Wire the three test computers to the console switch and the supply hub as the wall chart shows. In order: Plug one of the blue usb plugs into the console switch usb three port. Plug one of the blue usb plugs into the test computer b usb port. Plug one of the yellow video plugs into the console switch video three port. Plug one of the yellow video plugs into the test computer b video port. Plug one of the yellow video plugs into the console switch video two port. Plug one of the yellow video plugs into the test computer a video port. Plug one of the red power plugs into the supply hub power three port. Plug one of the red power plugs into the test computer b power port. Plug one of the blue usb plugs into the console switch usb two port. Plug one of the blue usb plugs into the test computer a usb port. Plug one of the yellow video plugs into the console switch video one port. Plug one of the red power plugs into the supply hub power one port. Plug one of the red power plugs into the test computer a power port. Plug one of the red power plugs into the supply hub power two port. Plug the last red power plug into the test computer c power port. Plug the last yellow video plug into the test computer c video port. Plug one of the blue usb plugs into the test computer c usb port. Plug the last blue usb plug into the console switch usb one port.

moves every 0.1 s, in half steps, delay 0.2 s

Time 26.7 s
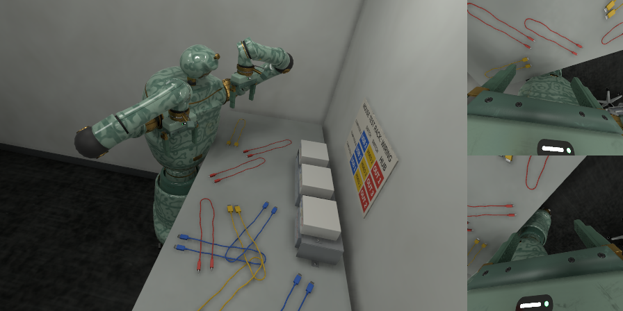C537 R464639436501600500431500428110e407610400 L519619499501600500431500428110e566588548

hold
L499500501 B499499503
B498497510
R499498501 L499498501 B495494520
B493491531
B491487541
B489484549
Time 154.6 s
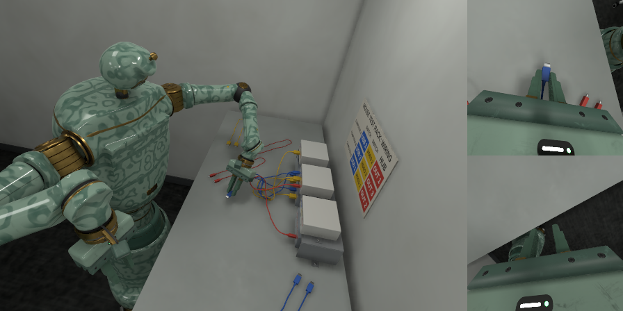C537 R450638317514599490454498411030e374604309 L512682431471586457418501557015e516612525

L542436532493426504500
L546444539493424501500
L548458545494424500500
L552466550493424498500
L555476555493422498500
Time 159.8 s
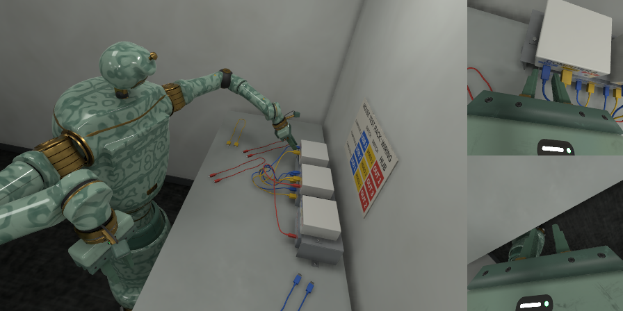C537 R450638318514599490454498411030e374604309 L589671497564576484480496402028e499612549

hold
L480480505499502501500
L457464513499506501500
L433468525500522500500
L417486535501538501507
L414504540501550501500
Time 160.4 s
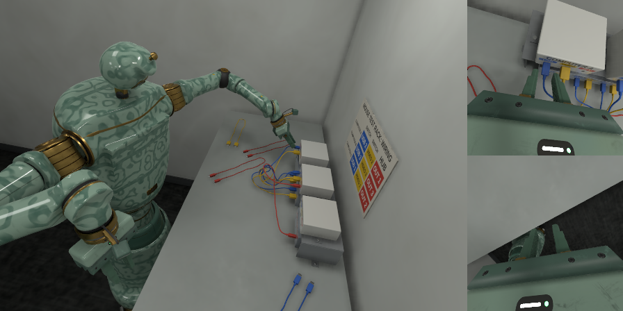C537 R450638318514599490454498411030e374604309 L583666499563576481477495403028e491614555

L415516539501558501500
L417524540501564501500e420542532
L418524539501566501500e433538522
L418522536499568501500e449534513
L418522539500570500500e459524509
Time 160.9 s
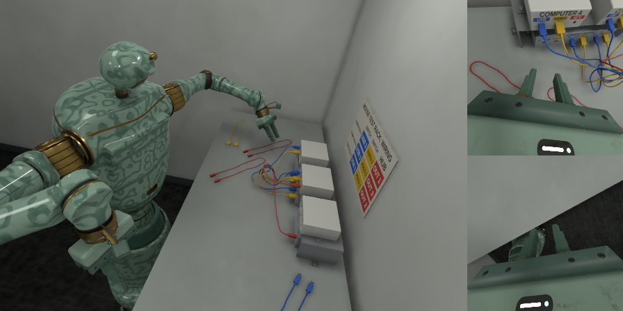C537 R450638318514599490454498411030e374604309 L561669509548576456434498425035e469625566

L418522539500570500500e469522505
L418524542501568501500e477518502
L415524544501566501500
L412526547501564501500
L412530550500560500500
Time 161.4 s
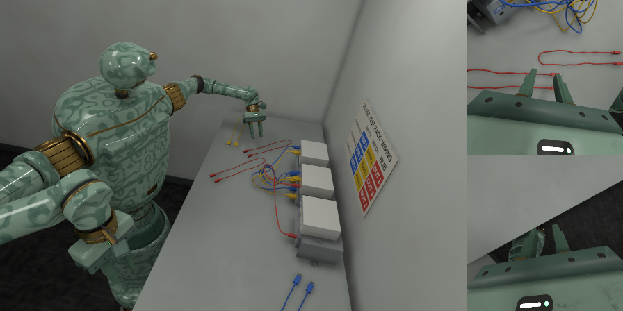C537 R450638318514599490454498411030e374604309 L540675520516577438403500476035e461630568

L417534549500552500500
L435540539501538501500e482510501
L458540526501524501500
L478526512
hold
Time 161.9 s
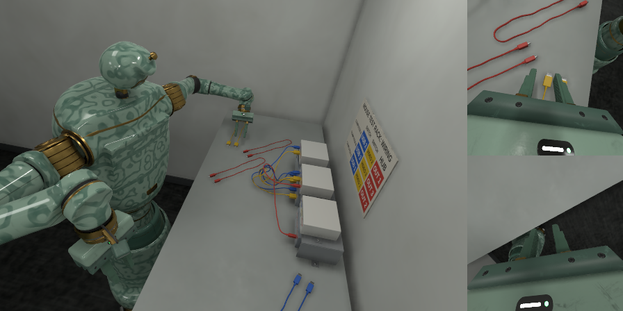C537 R450638318514599490454498411030e374604309 L521684531489578438402501519035e456632568

hold
L500500500
L500504500
L500518500501500499500
L499532501
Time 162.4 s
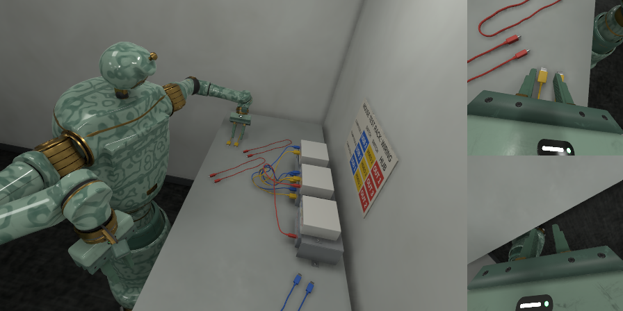C537 R450638318514599490454498411030e374604309 L519686532487578439402501522035e456632568

L500536503
L501530501
L500520500
L499512501
hold
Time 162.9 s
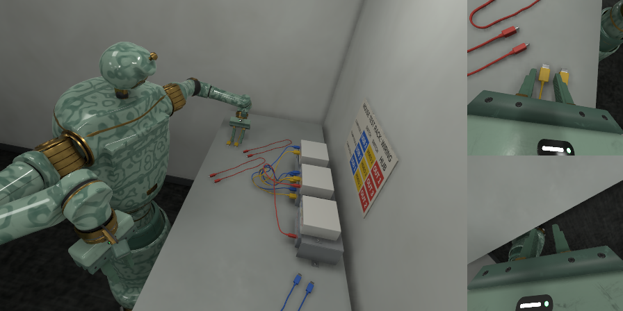C537 R450638318514599490454498411030e374604309 L520694532487578439402501522035e457634567

hold
L500498500500500500465
hold
hold
hold
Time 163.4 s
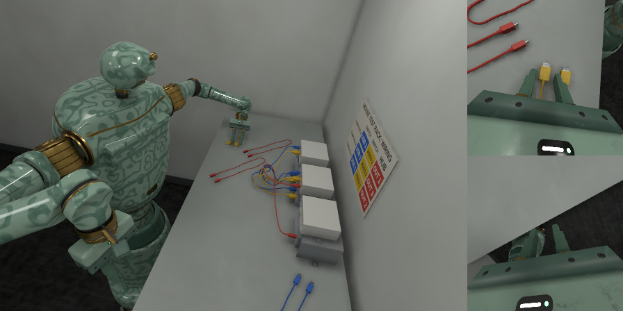C537 R450638318514599490454498411030e374604309 L519695532487578439402501522020e457634567

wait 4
L499500499
hold
hold
hold
L503470497503498500500e496498501
L507440493504494499500
L522422485513480499500
L536418474521466499500
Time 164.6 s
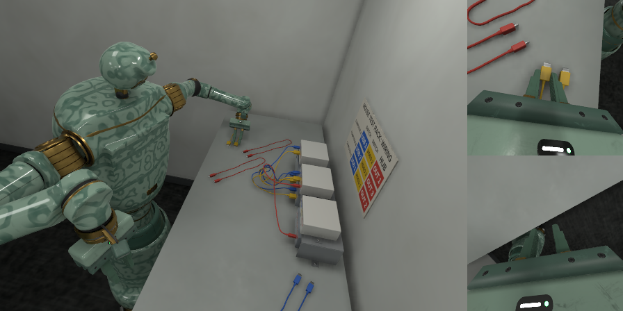C537 R450638318514599490454498411030e374604309 L520691531488579440402501520019e455633568

L549424462525454501500e507472504
L554436452527448502500e525474501
L550458442525442504500e537472498
L546480432523438503500e548474493
L551506435514436503500
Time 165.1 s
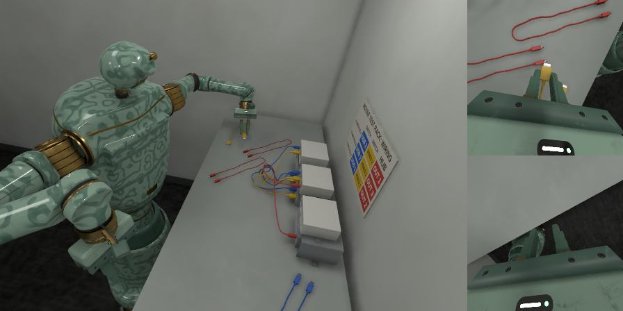C537 R450638318514599490454498411030e374604309 L531672522507590457401500484019e460625569

L562528444506434503500
L571542455497434497500
L576544461492434491500
L579540464486436483500
L580538463485438476500
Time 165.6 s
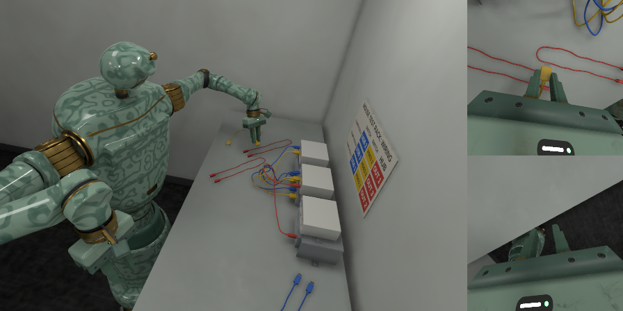C537 R450638318514599490454498411030e374604309 L547677507525593472427499432019e476619564

L582534458487442471500
L583528451487448471500
L584522443489458474500
L579518438494468479500e587494426
L565514444498482486500e571492433
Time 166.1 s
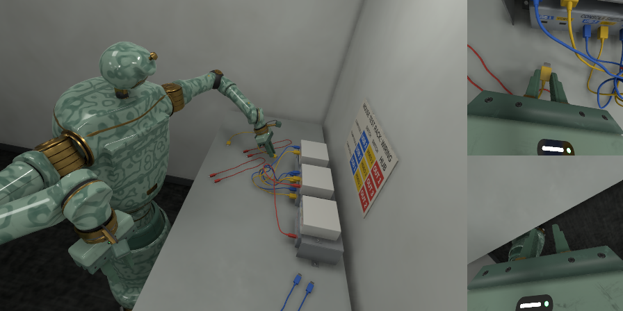C537 R450638318514599490454498411030e374604309 L566685496553582480466498406019e489617556

L546508456
L526504478500498497500
hold
hold
hold
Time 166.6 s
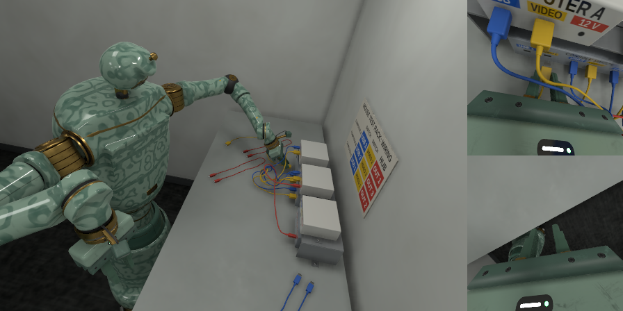C537 R450638318514599490454498411030e374604309 L581689483563576485480497402019e505616542

hold
hold
hold
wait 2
L508498500500500503500
L516498499501500504500
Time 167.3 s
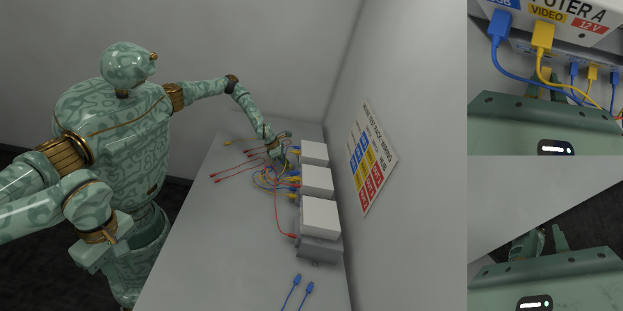C537 R450638318514599490454498411030e374604309 L581689483563576485480498402019e505616542

L517498498
L514498498
L514498498
L514498498
L513500499
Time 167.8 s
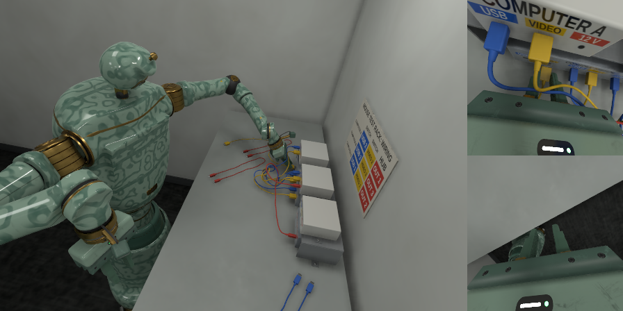C537 R450638318514599490454498411030e374604309 L584689483562577486480498402019e507616539

hold
hold
hold
L518500496
L527500494
L526500495
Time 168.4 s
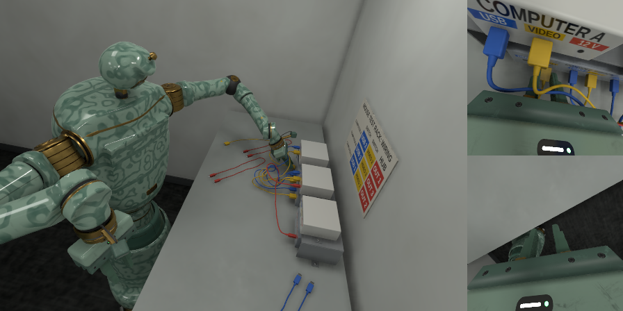C537 R450638318514599490454498411030e374604309 L585689483561578486480498402019e508616538

hold
hold
L506500500
L496500501
L493500501499500499500
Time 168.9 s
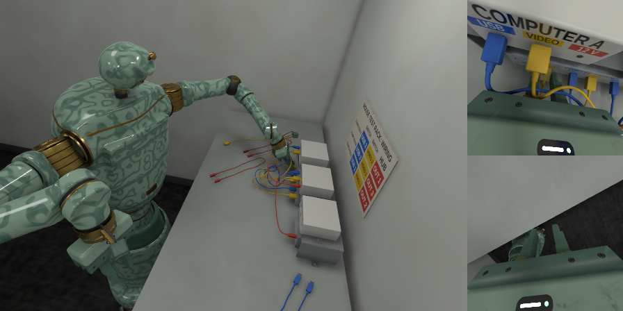C537 R450638318514599490454498411030e374604309 L586689482561578486480498402019e509616538

hold
hold
hold
L494500500500500500513
hold
hold
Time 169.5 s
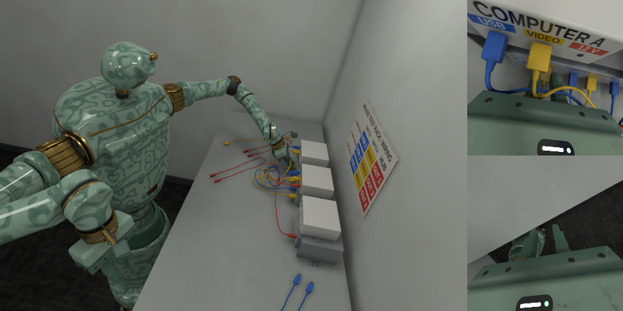C537 R450638318514599490454498411030e374604309 L586689482562577486480498402019e508616538

hold
L500500500
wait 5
L499498499
hold
hold
hold
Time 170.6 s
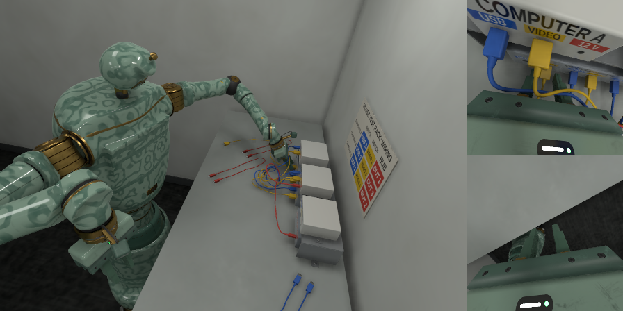C537 R450638318514599490454498411030e374604309 L585689482562577486480498402032e508616539

L473488506
L444476514501502501500
L426458521501514501500
L419448522500528503492
L424442522501548504500
L434436518503564506500
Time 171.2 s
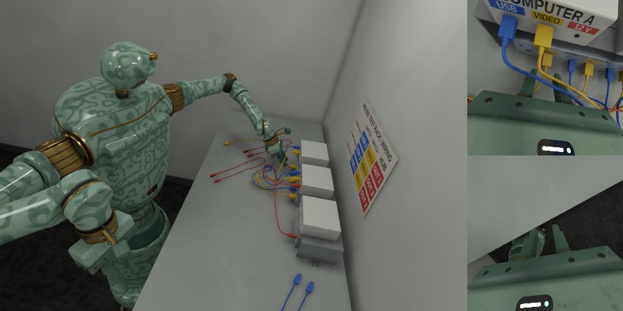C537 R450638318514599490454498411030e374604309 L574682485561578482474498403032e497616551

L447432514503574506500
L459430512501578504500
L466430513501580504500
L467430515501580504500
L467432517503580503500
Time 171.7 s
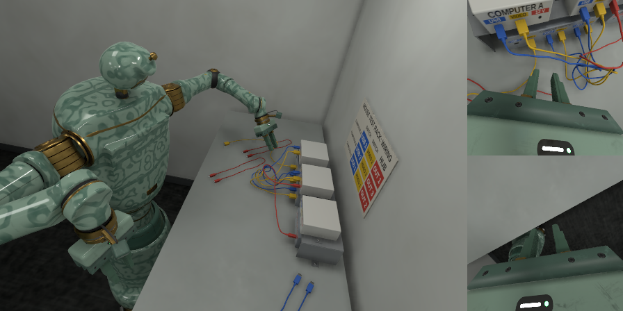C537 R450638318514599490454498411030e374604309 L559666490539580454424500435024e482617561

L463442522504582502500
L458474529504582502500
L457510533504580502500
L459542533504580502500
L464558532504580499500
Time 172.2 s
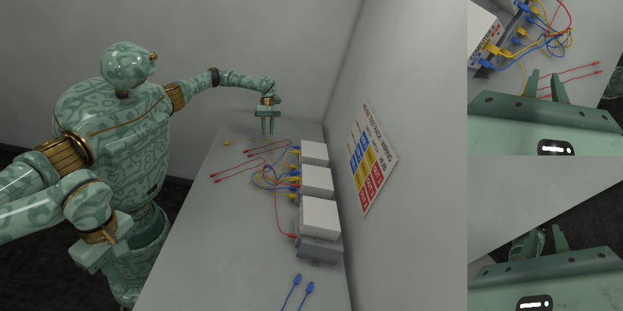C537 R450638318514599490454498411030e374604309 L549654496500583444400501501024e486615559

L468568530504578499500
L468574530504576499500e535494475
L469580532506574497500e536496474
L474582530504568496500e533498474
L481576524503550497500
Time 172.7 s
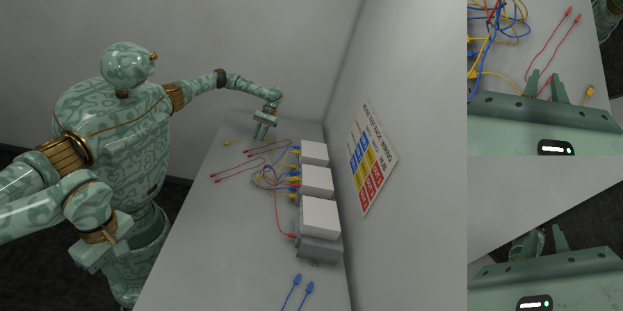C537 R450638318514599490454498411030e374604309 L541671504466585460425501566024e494614553

L490560515501530499500
L494534508501514499500
L497510503
hold
hold
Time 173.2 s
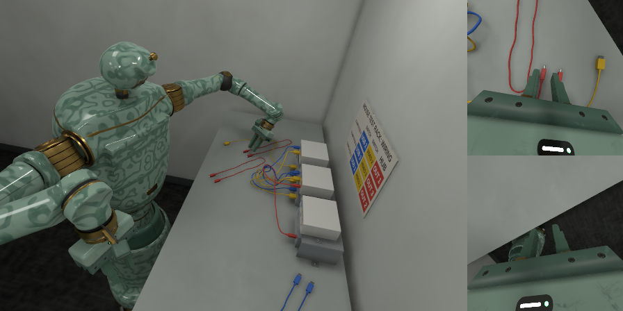C537 R450638318514599490454498411030e374604309 L537686508456586475451500587024e499615549

L499518499500498500500
L500538497500496500500
L499540499
L499530499
L500520500
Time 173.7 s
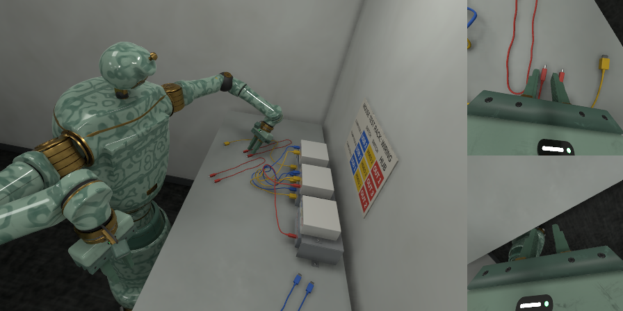C537 R450638318514599490454498411030e374604309 L537691508457586474449500586024e500617548

L500512500
hold
hold
hold
L499498501499500499475
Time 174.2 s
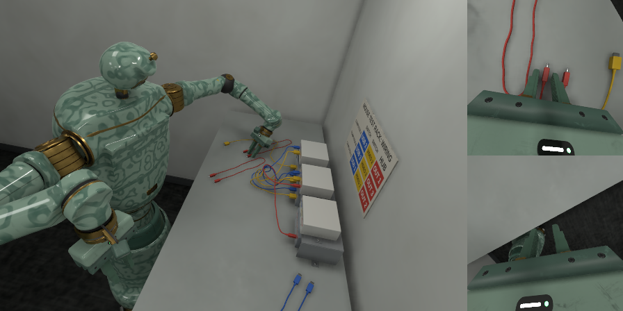C537 R450638318514599490454498411030e374604309 L537695508457587474449500586024e501618547

hold
L500500500500500500500
hold
hold
hold
L499470499500498500500
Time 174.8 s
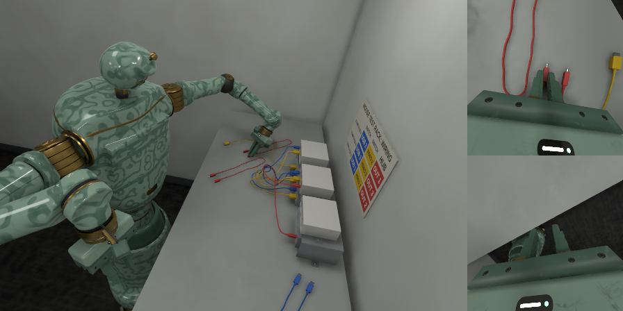C537 R450638318514599490454498411030e374604309 L537695508457587474449501586009e500618547

L500440492500494500500
L503416477500482500500
L507406463499470501500
L510406449499460501500
L513412438499454501500
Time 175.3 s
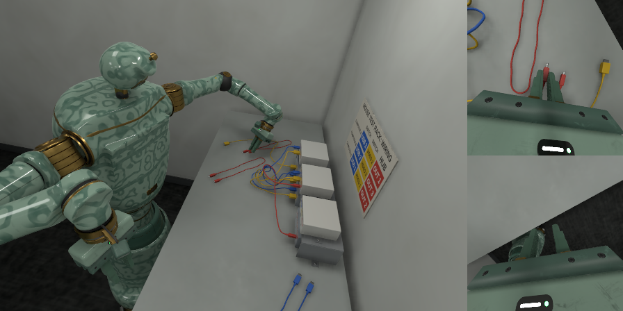C537 R450638318514599490454498411030e374604309 L538682505460587470441501581009e496615551

L515426425499448501500
L518442414499446501500
L521462406499442501500e513486490
L522478402499440501500e515484486
L522488402499438499500e517484483
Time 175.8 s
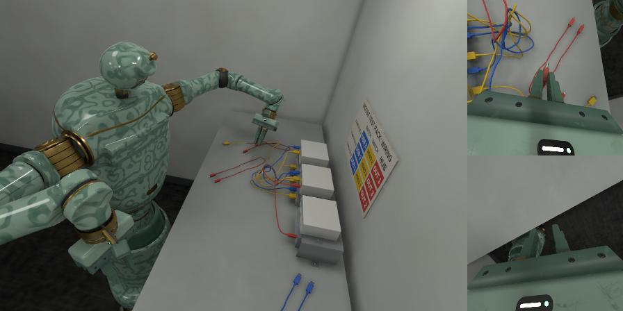C537 R450638318514599490454498411030e374604309 L542663486476586455412501548009e496612551

L522496404499438499500
L522500404499436499500
L525502404499434499500
L524500406499436499500
L522500407499436499500
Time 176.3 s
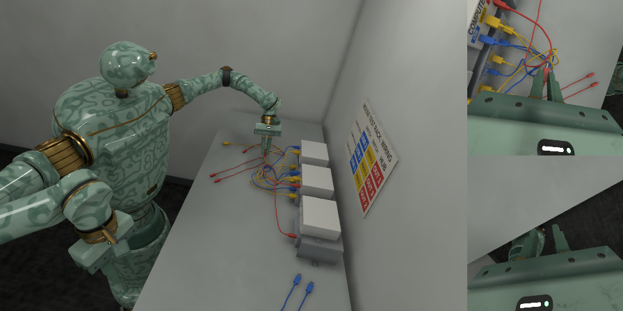C537 R450638318514599490454498411030e374604309 L548661460503586449400499493009e503607544

L524498409500436497500e547456422
L524498409500436497500e545450408
L524502409500438497500e544456392
L524508409500438497500e539462381
L522516407499440496500e532470368
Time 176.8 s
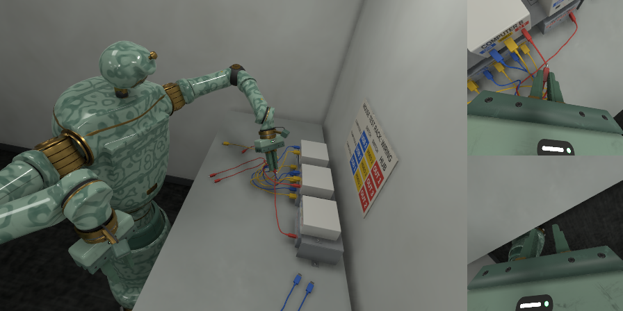C537 R450638318514599490454498411030e374604309 L553661436530586458420498440009e515597522

L521528411499444496500e524482362
L518550420500448497500
L520566431499452499500
L524582450499458499500e507556400
L526590467500464497500e505578424
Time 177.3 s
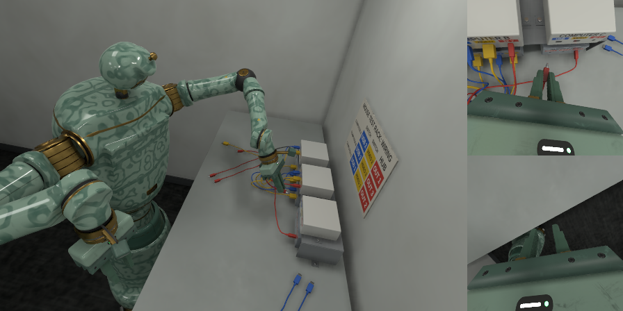C537 R450638318514599490454498411030e374604309 L559670413546586478460498408009e520596488

L525582482500478497500e503574451
L520564492e499548470
L513536499e499524490
hold
hold
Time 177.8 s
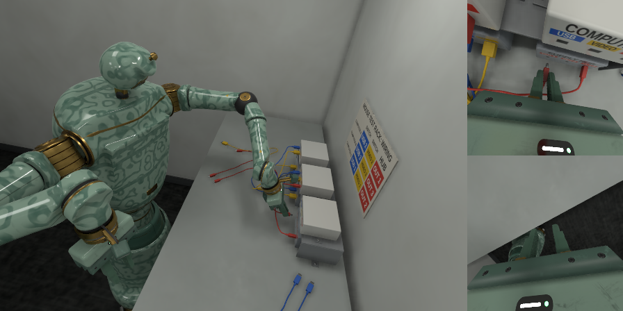C537 R450638318514599490454498411030e374604309 L565689407550586488481498402009e521610475

hold
L506500500500500503500
L513500499
L516500499
L513500499
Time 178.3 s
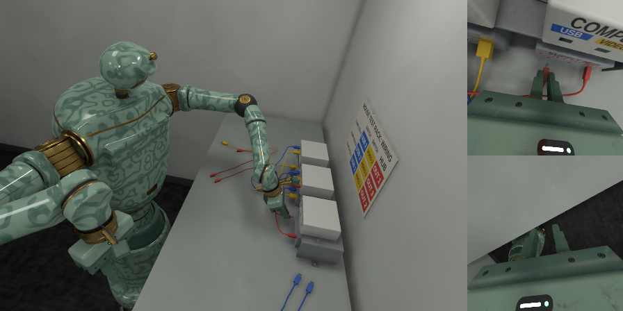C537 R450638318514599490454498411030e374604309 L566690407550586488481497402009e521611475

L514498498
L514498498
L514500498
hold
hold
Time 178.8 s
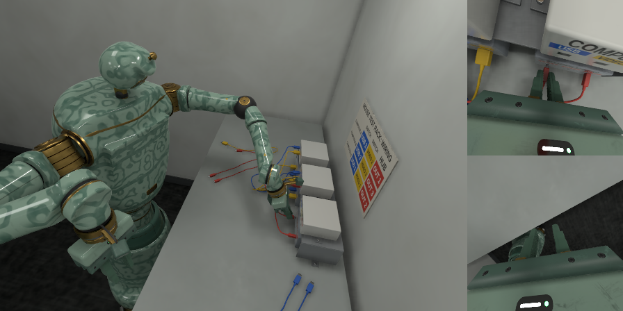C537 R450638318514599490454498411030e374604309 L569690406549586488481497402009e521612474

hold
L518500496
L527500494
L527500496
hold
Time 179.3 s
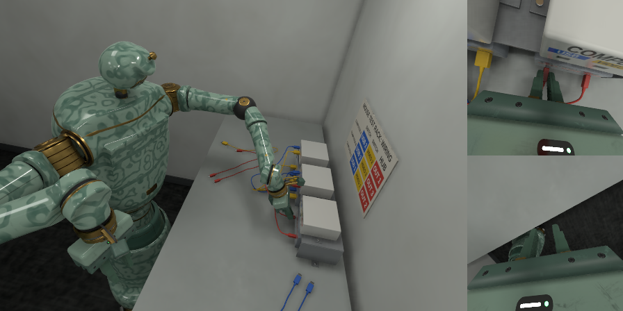C537 R449638318514599490454498411030e374604309 L571690406548587488481497402009e520613473

hold
L507500499
L496500501
hold
L496500501
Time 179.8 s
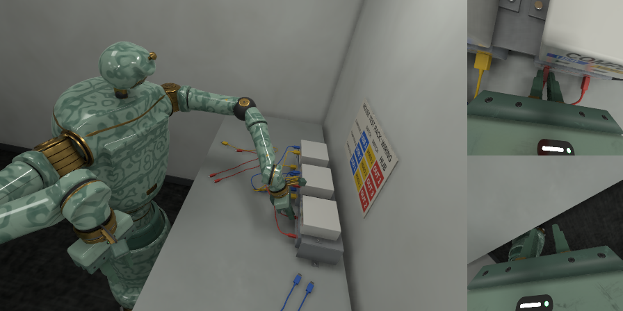C537 R450638317514599490454498411030e374604309 L571690406549586488481497402009e521612474

hold
hold
L496500501501500501513
hold
hold
hold
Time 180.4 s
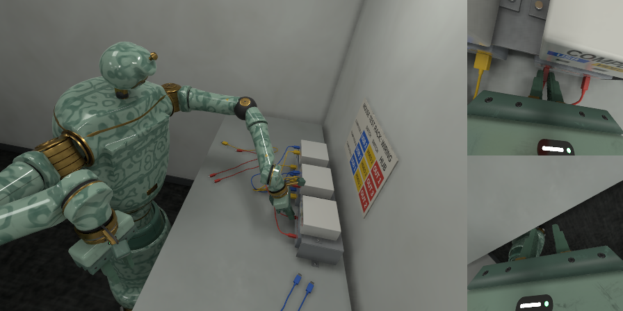C537 R450638317514599490454498411030e374604309 L570690406549586488481498402022e521613474

hold
hold
L480478505500502500500
L457458513500506500500
L436454528500522500500
L420466540500538500503e506458585
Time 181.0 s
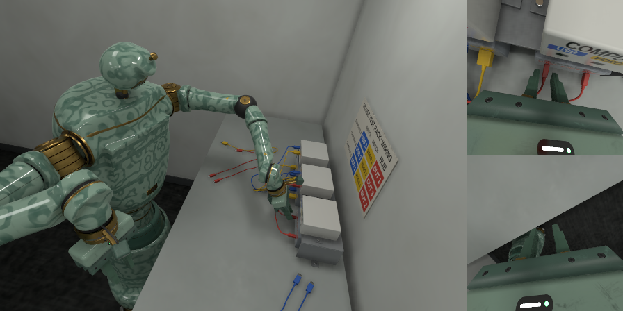C537 R450638317514599490454498411030e374604309 L566686407549586487479498402022e521609477

L411482549500550500500e503470596
L410494550501558501500e499488600
L415500556501562501500e493500606
L425500563501566501500e484502611
L436502572501568501500e476518617
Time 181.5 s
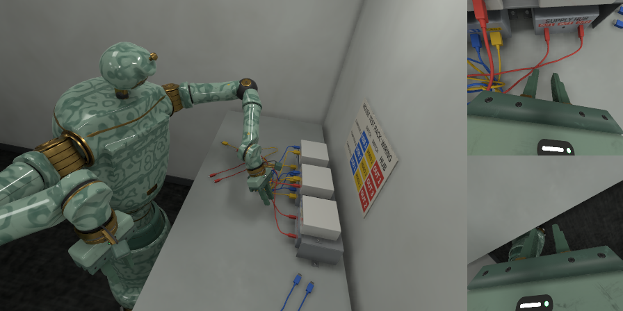C537 R450638317514599490454498411030e374604309 L544681419540585467438498421025e521602502

L447502578501570501500e464526625
L461504581503570503500e457524615
L474502583500570503500e451530602
L481504584500572503500e448544593
L486502587500572503500
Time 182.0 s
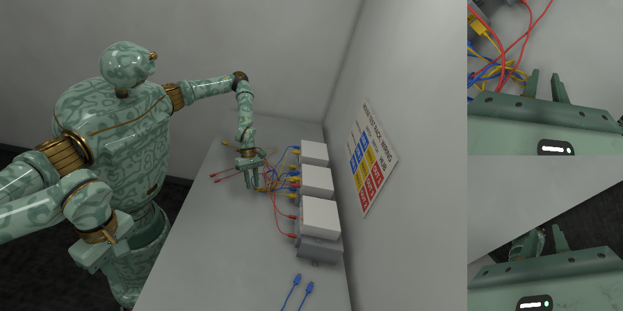C537 R450638318514599490454498411030e374604309 L532681439514586451404500472025e512608532

L489500590500574503500
L489498587499574501500
L489498590499574501500
L490498592499574501500
L492500596500572500500
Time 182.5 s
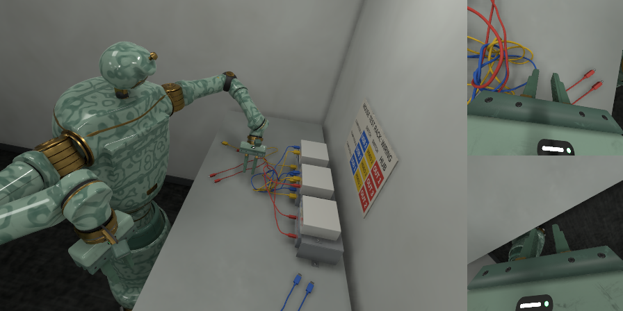C537 R450638318514599490454498411030e374604309 L530681462482586452407501536025e502614546

L492500599500572500500
L494498602501570501500
L494500605501570501500
L491500607501566501500
L491500610500564500500
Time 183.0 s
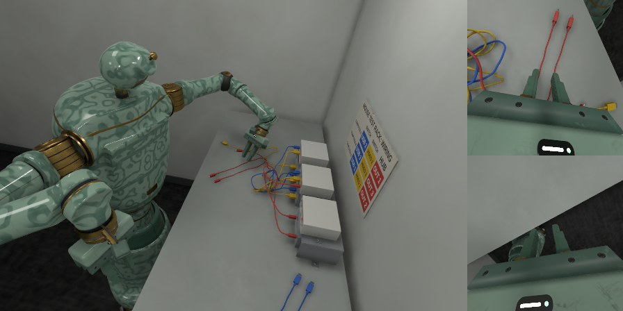C537 R450638318514599490454498411030e374604309 L528681488458586472446501584025e499615549

L486502613500560500500
L479506608501554501500
L479518586503538500500
L486530555503524500500
L492526527501512501500
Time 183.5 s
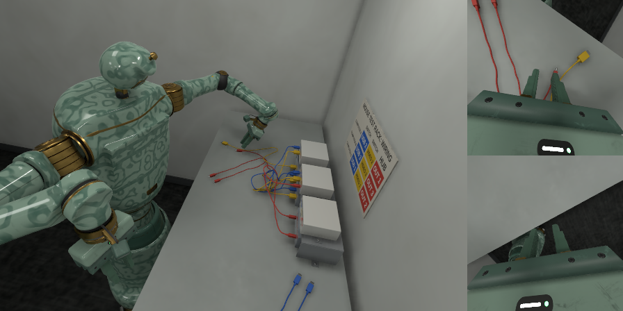C537 R450638318514599490454498411030e374604309 L524683514451587495492501600025e493617554

hold
hold
L499498501
L496500501501502499491
L484510501501504499500
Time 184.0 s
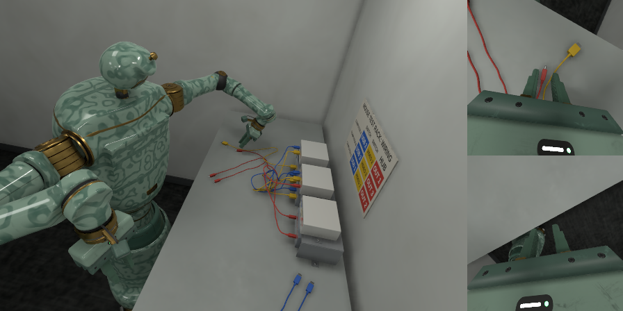C537 R450638318514599490454498411030e374604309 L524687517450587498497501600025e492617554

L470524501500504500500
L473532501500504500500
L489536503
L499528501
L500518500
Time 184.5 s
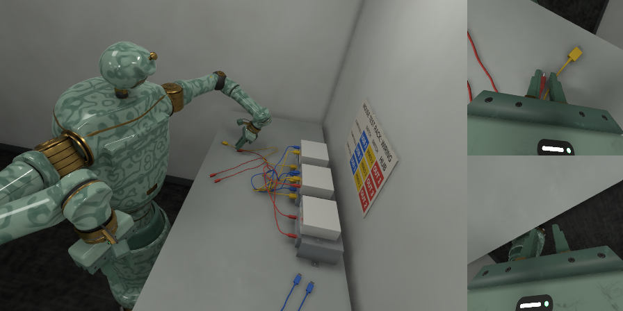C537 R450638318514599490454498411030e374604309 L519692518451587500500500600016e491618555

hold
L499502501499500499509
hold
hold
hold
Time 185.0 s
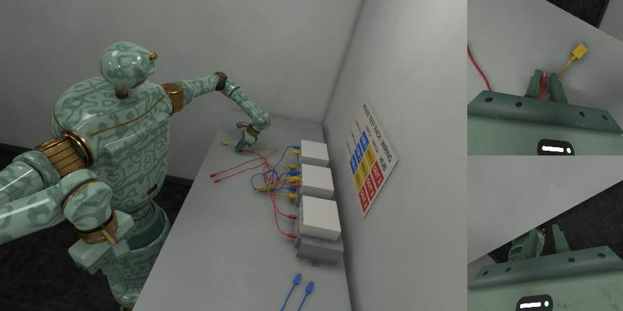C537 R450638318514599490454498411030e374604309 L519695518451587500500501600025e492618555

hold
L500498503
L500498506500500500491
L507500502
L516500496
L520500495e520494486
L518498496
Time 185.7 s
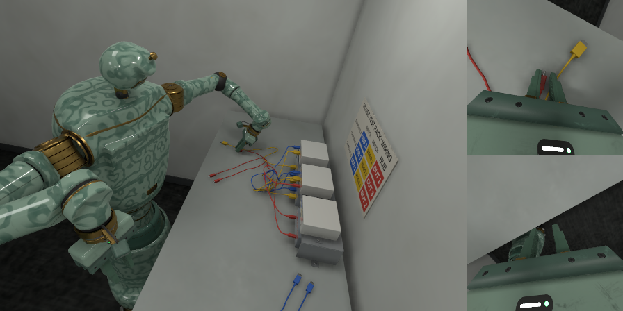C537 R450638318514599490454498411030e374604309 L521695518451587500500500600016e493619554

L513498499
hold
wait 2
L501498501
L503498503500502500483
hold
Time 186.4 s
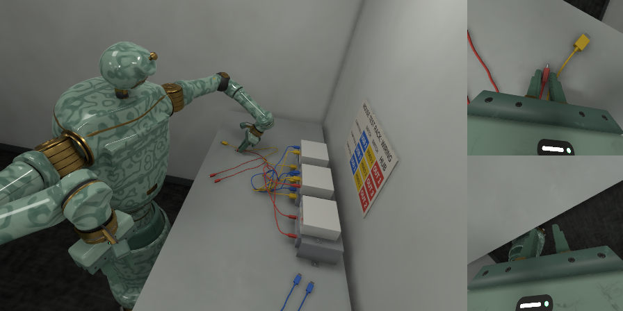C537 R450638318514599490454498411030e374604309 L523696517451587500500501600016e495618552

hold
hold
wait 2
L500470497500498500500
L504440493500490500500
L510420482500466500500
